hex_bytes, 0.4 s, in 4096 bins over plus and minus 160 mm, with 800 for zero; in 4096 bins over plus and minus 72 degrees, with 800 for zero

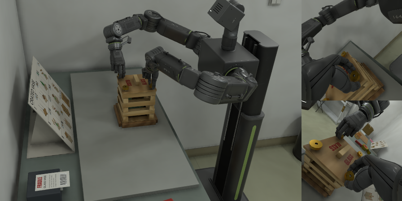R -104 734 1393, 1 100 1, 29 1 -96, 20, tips 12 22 104, 21 55 105, 5 55 105, -9 34 53, -18 33 48. L 44 730 1305, 0 100 -2, 19 -2 -98, 30, tips 13 -17 104, 20 -60 106, 5 -59 106, -8 -35 47, -18 -35 43. Base. Camera 1788, 3 53 85, 100 -5 0

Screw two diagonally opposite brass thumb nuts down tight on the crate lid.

80C7FB8087FD805D47EFB8008008007FF7EF7FC8017F37FE8018017E47FA7FD7ED8078047FD7FA7FA3189BC7F27FB8008007F38008007F07FA80080D8307FE815829800800800
